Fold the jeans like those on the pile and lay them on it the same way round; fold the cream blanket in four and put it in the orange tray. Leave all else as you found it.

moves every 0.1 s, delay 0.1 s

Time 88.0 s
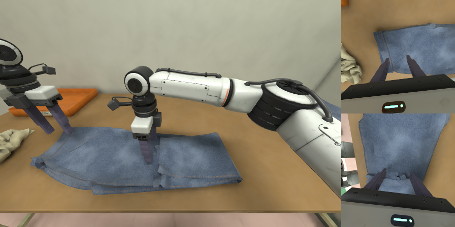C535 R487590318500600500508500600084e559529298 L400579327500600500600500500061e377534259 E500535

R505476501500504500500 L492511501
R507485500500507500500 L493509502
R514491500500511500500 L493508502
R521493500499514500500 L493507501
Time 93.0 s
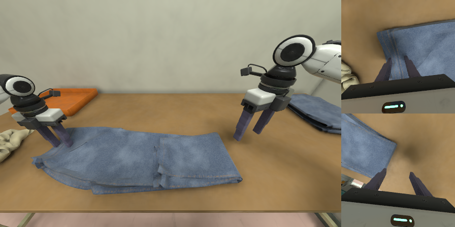C535 R574577322500600500594500535084e625528270 L391600330499600501600501500037e375539256 E500535

L503503499499500500490
L503503499499500500490
L503502500500500499493
L504502500500500499490
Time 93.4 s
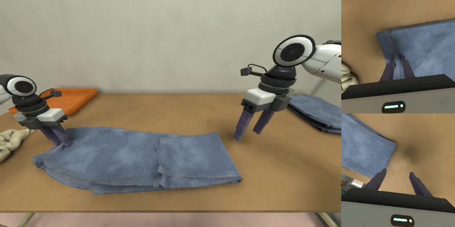C535 R574577322500600500594500535084e625528270 L392600329500600500600500500021e375539256 E500535

L503503500500500500493
L503503500500500500491
L504502500
L504502500499500500494
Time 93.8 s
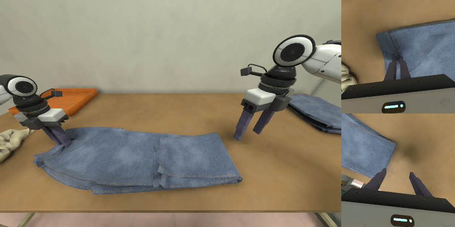C535 R574577322500600500594500535084e625528270 L392600330500600501600500501012e375539256 E500535

L504503500499500500494
L503503500500500499494
L503503499500501499500
L504503499
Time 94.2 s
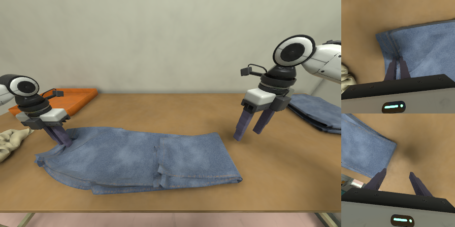C535 R574577322500600500594500535084e625528270 L393600330500600501600500501012e376539257 E500535

hold
hold
hold
L503494499
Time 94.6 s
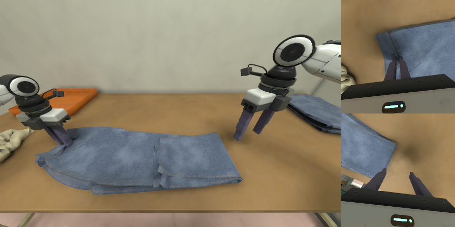C535 R574577322500600500594500535084e625528270 L394600330500600501600500500012e376539257 E500535

L504485499
L507475499
L510468499
L512467499502499500500
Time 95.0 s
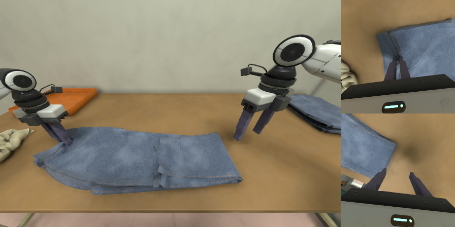C535 R574577321500600500594500535084e625528270 L396592329500600501600500500012e376537258 E500535

L514468499505497500500
L517469498506497500500
L520470498505497500500
L523471498505497500500
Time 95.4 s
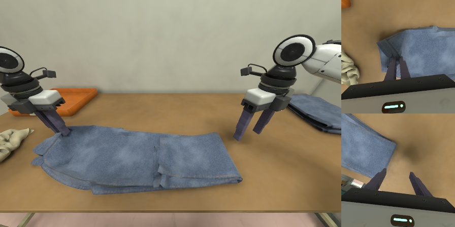C535 R574577322500600500594500535084e625528270 L403578328500600508600500504012e376534257 E500535

L524472498506497500500
L525474498506497500500e503487502
L525476498505497500500e505489506
L526477498504497500500e506491508
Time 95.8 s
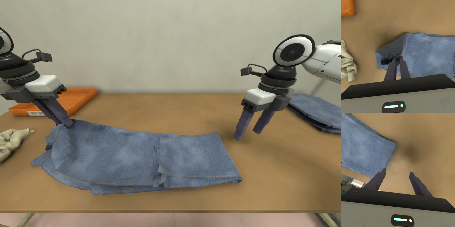C535 R574577322500600500594500535084e625528270 L414567328498599516600500509012e378530259 E500535

L526479498504497500500e508490510
L528479498504496501500e509489511
L529481498504496501500e510487511
L531482498504497500500e511482509
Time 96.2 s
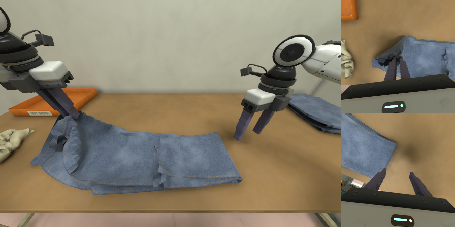C535 R574577321500600500594500535084e625528270 L425557327496597523599501514012e382524264 E500535

L531483498504497500500e512480508
L530485498504497500500e513481508
L527487498504497500500e512481506
L521491499503498500500e510484504
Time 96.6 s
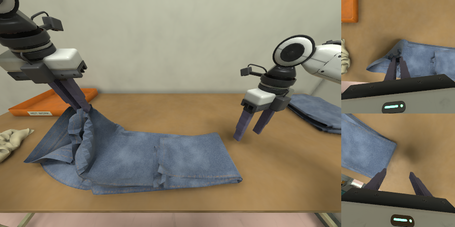C535 R574577321500600500594500535084e625528270 L438551326494596528598500519012e387516267 E500535

L516494499502499499500
L508497499
hold
L500499500500500500500
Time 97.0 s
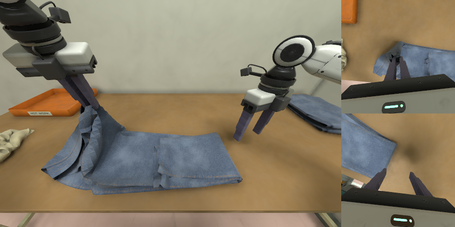C535 R574577321500600500594500535084e625528269 L444548325494595530598499521012e389513268 E500535

hold
hold
L500500500
hold
hold
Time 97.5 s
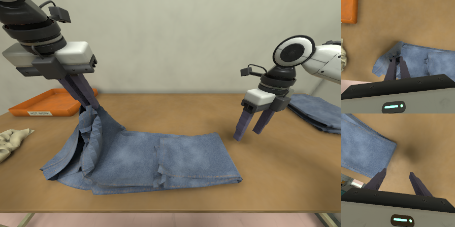C535 R574577321500600500594500535084e625528269 L444548325494595530598500521012e389513268 E500535

hold
hold
hold
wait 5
L507500498500499500500
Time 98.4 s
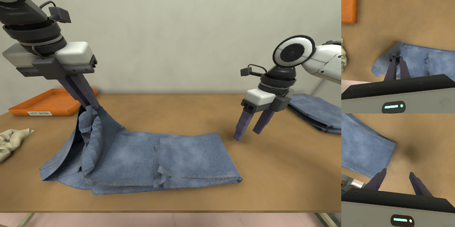C535 R574577321500600500594500535084e625528269 L444549325494595530598500521012e389513268 E500535

L515501497500498500500
L522501495500498501500
L527501493500497500500
L527501493500497500500
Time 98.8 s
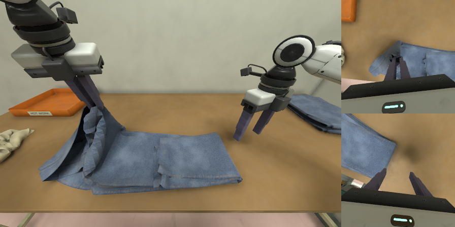C535 R574577321500600500594500535084e625528269 L451549324492595530597500524011e395511272 E500535

L524501494500498500500
L518501496500498499500e511491504
L513501497e508490500
L507500498
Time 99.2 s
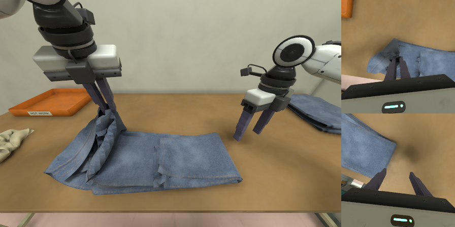C535 R574577321500600500594500535084e625528269 L460550321491595530596500527011e400507274 E500535

hold
hold
hold
hold
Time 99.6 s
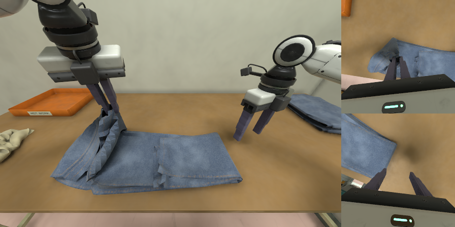C535 R574577321500600500594500535084e625528269 L461550321492595530596500527011e400507274 E500535

hold
hold
L501499499
hold
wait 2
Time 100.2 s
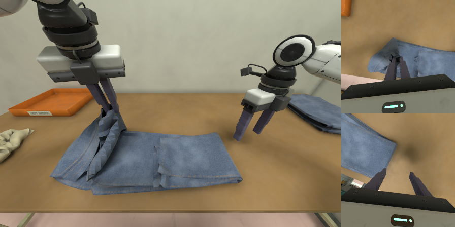C535 R574577321500600500594500535084e625528269 L462549321492595530596500527011e400507274 E500535

hold
B499500499
B499500491
B500500477
B501500462
L502500501 B500500449
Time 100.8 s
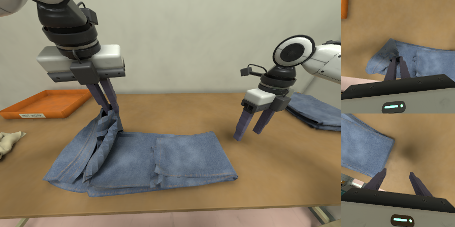C535 R574577321500600500594500535084e625528269 L462550321492595530596500527011e400507274 E500535

R501500499 B500500439
B500500432
R501500500 B500500429
B500500429
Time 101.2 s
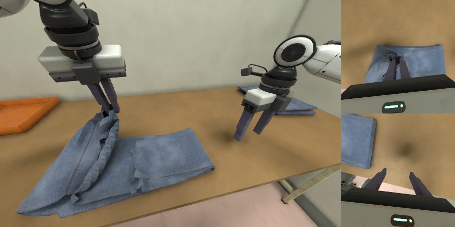C535 R575577321500600500594500535084e625528269 L462550321492595529596500527012e400507275 E500535

R500500500500501500500 L501499500501500500500 B500500433
B500500440
R500500500500500500500 L500499500 B500500451
B500500463
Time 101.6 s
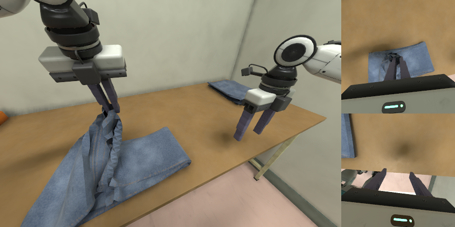C535 R575577321500600500594500534084e624528271 L462550321492595530596500527012e399506273 E500535

R499500500 L499499500 B500500478
L499500500
R498500501 L498500499
hold
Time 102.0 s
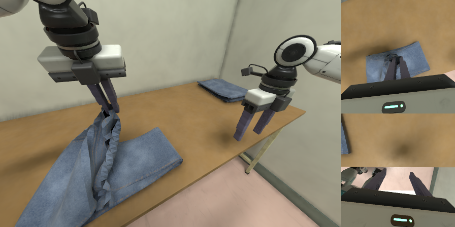C535 R574577322500600500594500534084e625528269 L462550321492595530596500528011e400507274 E500535

R500500500 L500499500
hold
hold
hold
hold
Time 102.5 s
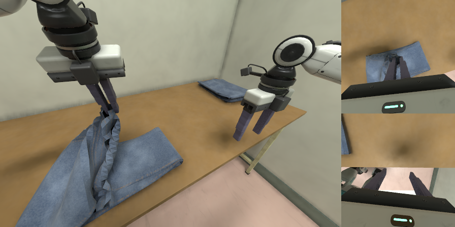C535 R574577322500600500594500534084e625528270 L461549321492595530596500527011e400507274 E500535

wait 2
E502500
E519506
E548518
E580530
E602538
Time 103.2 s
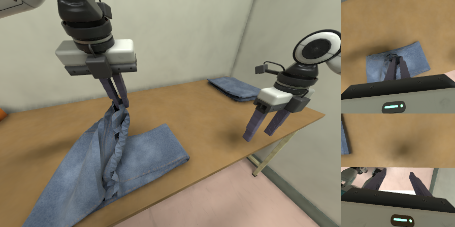C538 R589575309500600500598500518084e631527250 L477548327497595531599500511011e409505291 E509538

E607540
E592534
E560522
hold
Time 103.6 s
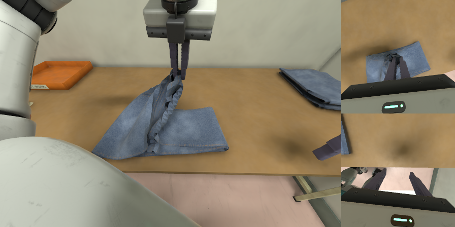C547 R615572271500600500597500478084e629523200 L520545331509595530596500471011e443502326 E533547

hold
hold
hold
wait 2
L505504500500499503500
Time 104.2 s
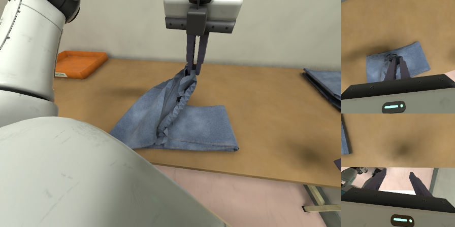C548 R616572267500600500596500474084e628523195 L524544331511595529594500467011e447502328 E535548

L510508499501497506500e520490496
L515513499501495508500e529486493
L517516499501494510500e536488492
L518519499501494511500e541488489
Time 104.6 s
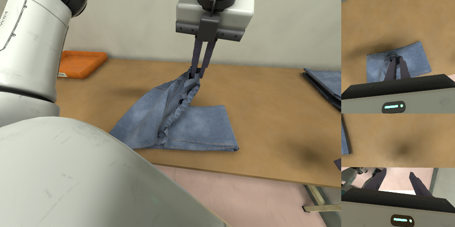C548 R616572267500600500596500474084e628523195 L528549331499595530596509473012e459497326 E535548

L518519499501493510500e541490487
L517518499502493510500e541494486
L516519499501494511500e542498485
L516520499501495510500e541502485
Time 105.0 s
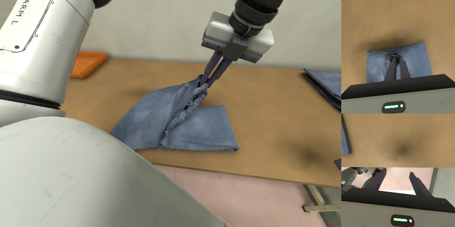C548 R616572267500600500596500474084e628523195 L536557330480593531595526483012e478494320 E535548

L515520499501496509500e539506485
L515520499502498508500e536507484
L515521499501499507500e533510486
L515522499501500506500
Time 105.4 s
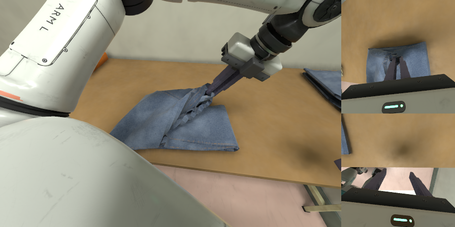C548 R616572267500600500596500474084e628523195 L542565330466589530591539488011e490496314 E535548

L515522499501501506500
L514523499501501507500
L514523500501501507500
L512521500502500506500
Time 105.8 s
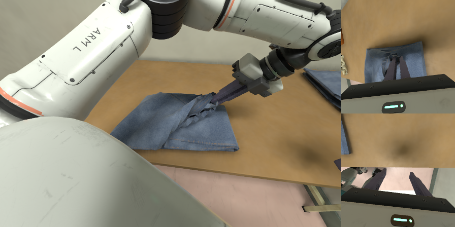C548 R616572267500600500596500474084e628523195 L548576329455584531586550489011e506508308 E535548

L511519499502500505500
L508515500501501504500
L506511500500501502500
L503506500
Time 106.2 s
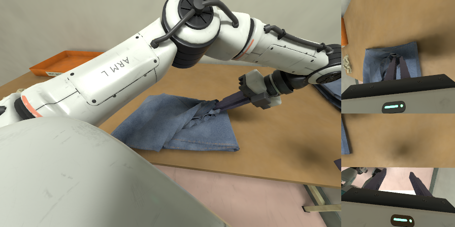C548 R616572267500600500596500474084e628523195 L552584329449580532582557490011e513516304 E535548

hold
L501500500500500500500
hold
hold
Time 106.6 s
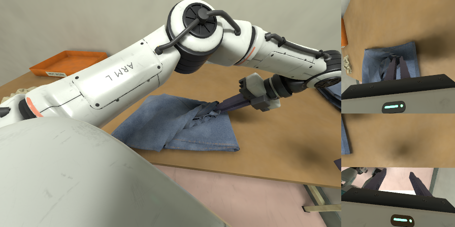C548 R616572267500600500596500474084e628523195 L553585329449580532582557490011e514517303 E535548

hold
L500501500500500500506
L501504501500500500510
L503505501
L504503500500500500521
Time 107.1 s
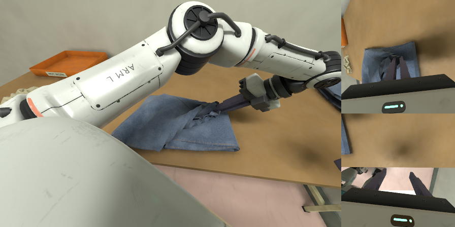C548 R616572267500600500596500474084e628523195 L553586330449579532582557490015e515518303 E535548

L505501500500500499500
L508499501499500497505
L513494501498500494500
L516488502498500492505
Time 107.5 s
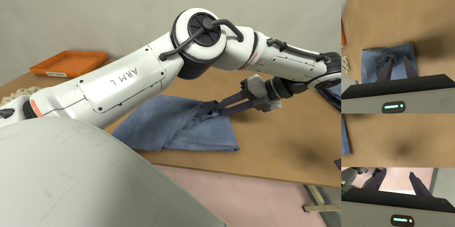C548 R616572267500600500596500474084e628523195 L556586330451581531583554489037e515519302 E535548

L513484504497501491500
L507482505496502489504
L501478507495504487500
L496474509495506487504
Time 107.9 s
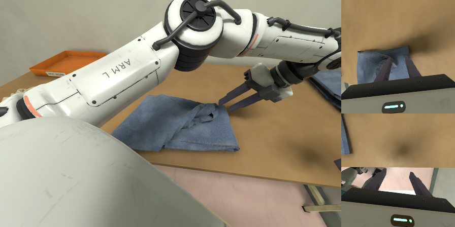C548 R616572267500600500596500474084e628523195 L561579331464589528590541485046e508511308 E535548

L492475510494506487500
L490479511494506487500
L487484513495507488500
L483488514497508491500e457489519
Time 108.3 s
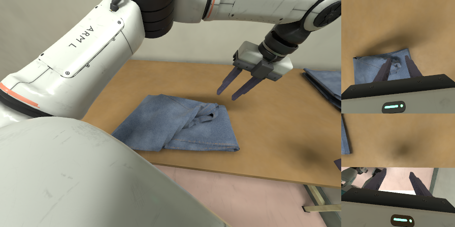C548 R616572267500600500596500474084e628523195 L557569336486596523594520474050e489503319 E535548

L478490515498508492500e455491517
L474491517498508492500e452496517
L471494518498508493500e451501515
L472496516498507494500
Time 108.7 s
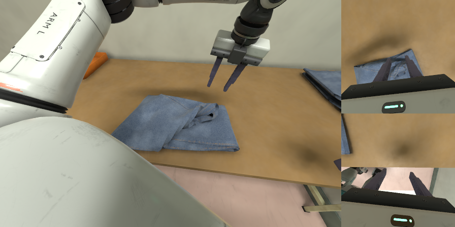C548 R616572267500600500596500474084e628523195 L547565343501598521592507461050e468500326 E535548

L477497512498505495500
L483499509499504497500
L491500505499502499500
hold
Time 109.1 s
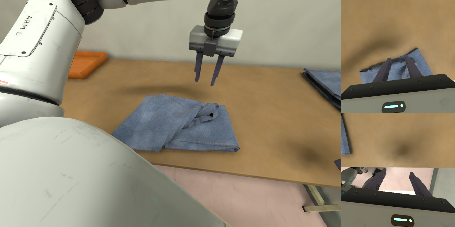C548 R616572267500600500596500474084e628523195 L538564348509598519589500455050e458502329 E535548

L500500500500500500500
hold
hold
R494500504501496500500 L498500500
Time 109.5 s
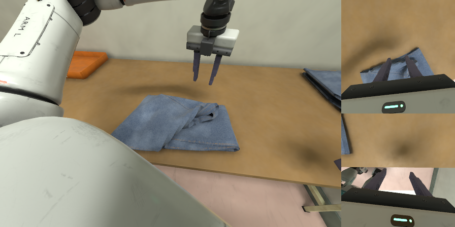C548 R616572267500600500596500474084e628523195 L538564348510598518589500454050e456503329 E535548

R488501509503492501500 L496500500
R481501513504489502500 L493500501499500501500
R477501516505486502497 L491500500498500501500
R475501517505485502500 L491501500
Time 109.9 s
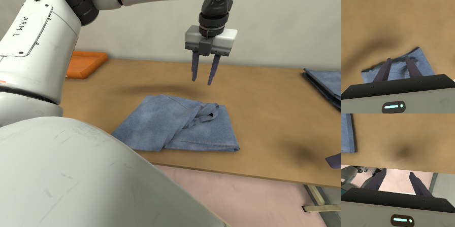C548 R610572271498600504599502487084e628524198 L536563348509598518589500454050e454503329 E535548

R474500517505485503500 L490501500499500501500
R474500517506485503500 L491500500498500501500
R475501517506485502500 L491500500
R475501517506484502500e498500511 L491500500499500501500
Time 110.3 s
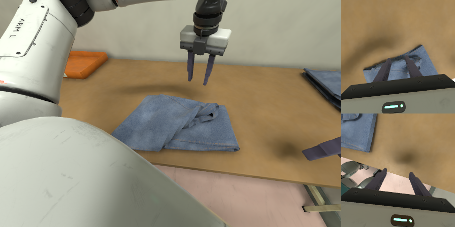C548 R599572278493599512599506510081e627525203 L531564348508599515589500454050e451504330 E535548

R474500517505484502496e498499511 L491500500499500501500
R475500516505485502500 L491500500498500501500
R475501516505485503500 L490500500
R474501516506485503500 L491500500499500501500
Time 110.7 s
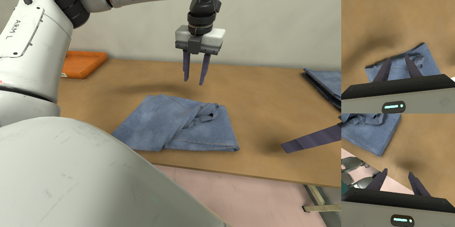C548 R588572286487598517594507534077e626525209 L527564348507599513589500454050e448504330 E535548

R474500516506485503497 L491500500499500501500
R474500517506485502500 L491500500
R475501517505485502500 L491500500498500500500
R475500516505485502500e495502515 L491500500498500501500
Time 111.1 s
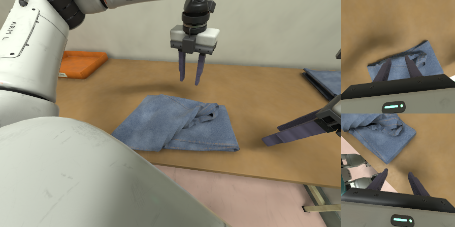C548 R577573293479596521583506555074e624528216 L523564348506599512589500454050e445505330 E535548

R474500516506485503500e494503516 L491500500
R474500516506485503500e494503515 L491500499499500501500
R475501515506485502497e493506517 L491500499498500501500
R477500514505486502500e493506516 L491501500
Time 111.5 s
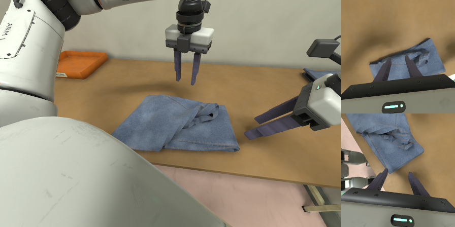C548 R565573300471593522568504573074e621529223 L519564348505599510589500454050e442506330 E535548

R479500513504488502500 L492501500
R484500510504491501496 L494500500499500501500
R489500507503493501500 L496499500
R494500503 L498500500
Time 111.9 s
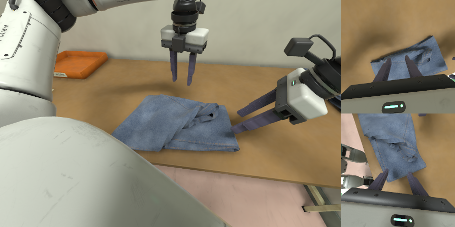C548 R557573305465591523555500584070e619531228 L516564348504600508589500454050e440506330 E535548

hold
R500500500
hold
hold
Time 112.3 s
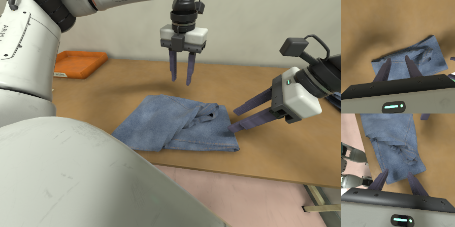C548 R556573306464591522553500585070e619531229 L516564348504600508589500454050e440506330 E535548

hold
R504499494501503501500 L506500492499501500500e505496499
R509498487502507502500 L513500483499503501500e511494499
R514496481503511503500 L519500474498506501500e517493499
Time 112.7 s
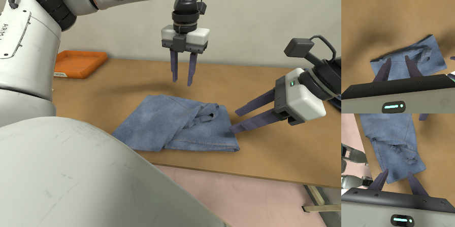C548 R558573304464590525556500583070e620531227 L518564346504600507588500453050e441506329 E535548

R516496478504514504500 L522501469498508501500
R516496478504515505500 L521502470498508502500
R515496480504514505500 L519502473497508502500
R513497483504514504500 L516502478497508501500
